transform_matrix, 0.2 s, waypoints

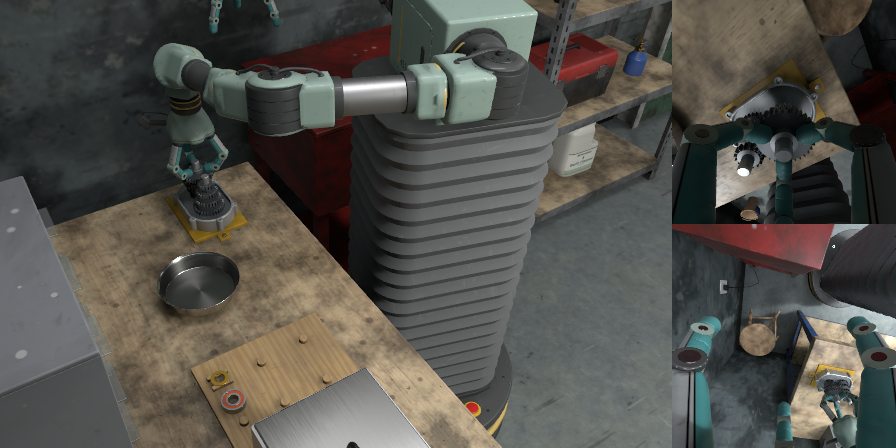R 388 -351 1187, 0 0 -100, 0 100 0, 142, tips 0 -82 147, 71 41 147, -71 41 147. L 547 -47 997, 0 1 -100, 22 -97 -1, 29, tips 0 23 132, 20 -11 132, -19 -11 132. Base. Camera 565 1104 1812, -20 -73 -65, -97 26 1
right matrix: -1.000 0.001 0.000 0.388 0.001 1.000 0.002 -0.351 0.000 0.002 -1.000 1.187; gripper: 0.142; thumb: 0.000 -0.082 0.147; index: 0.071 0.041 0.147; middle: -0.071 0.041 0.147
left matrix: 0.975 0.224 -0.002 0.547 0.224 -0.975 0.006 -0.047 -0.001 -0.006 -1.000 0.997; gripper: 0.029; thumb: 0.000 0.023 0.132; index: 0.020 -0.011 0.132; middle: -0.019 -0.011 0.132
base: 0.000 0.000 0.000

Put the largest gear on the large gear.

left matrix: 0.975 0.220 -0.002 0.546 0.220 -0.975 0.003 -0.048 -0.002 -0.004 -1.000 1.010; gripper: 0.034; thumb: 0.000 0.026 0.132; index: 0.021 -0.012 0.132; middle: -0.021 -0.012 0.132
base: 0.000 -0.001 -0.001
